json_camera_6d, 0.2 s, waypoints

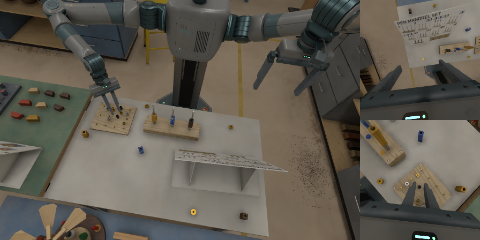R -338 -49 999, 15 77 62, -85 42 -31, 26. L 326 -107 641, -7 52 85, -99 -16 2, 128. Base. Camera 1756, 7 -52 -85
{"right": {"position": [-0.338, -0.049, 0.999], "rotation": [0.502, 0.487, -0.715, -0.852, 0.418, -0.314], "gripper": 0.026}, "left": {"position": [0.326, -0.107, 0.641], "rotation": [-0.146, 0.841, -0.521, -0.987, -0.159, 0.019], "gripper": 0.128}, "base": [0.000, 0.000, 0.000]}

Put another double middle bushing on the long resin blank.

{"right": {"position": [-0.340, -0.046, 1.005], "rotation": [0.504, 0.484, -0.715, -0.851, 0.417, -0.318], "gripper": 0.026}, "left": {"position": [0.326, -0.107, 0.641], "rotation": [-0.146, 0.841, -0.521, -0.987, -0.160, 0.018], "gripper": 0.128}, "base": [0.000, 0.000, 0.000]}
